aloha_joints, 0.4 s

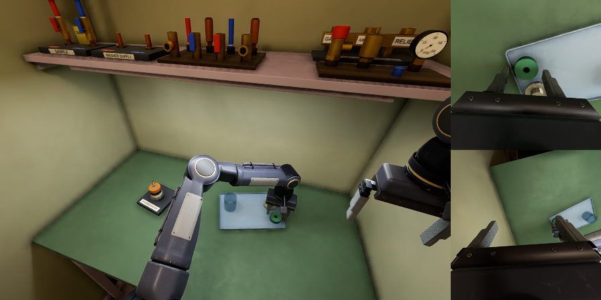R joints -37 4 -9 85 -17 100 27, 356 -165 416, 0 0 -100, 0 100 0, 110. L joints 5 72 45 69 -66 74 56, 570 27 46, 0 0 -100, -9 100 0, 63. Torso joints 513. Base. Camera 52 35 741, 73 33 -60, 41 -91 0
[0.079, 1.252, 0.785, 1.201, -1.154, 1.297, 0.986, 0.57, -0.654, 0.072, -0.158, 1.491, -0.300, 1.744, 0.469, 1.00, 0.513, 0.000, 0.000, 0.000]

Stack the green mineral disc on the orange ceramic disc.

[0.081, 1.281, 0.762, 1.198, -1.167, 1.263, 0.990, 0.57, -0.654, 0.071, -0.158, 1.491, -0.300, 1.744, 0.469, 1.00, 0.513, 0.000, 0.000, 0.000]
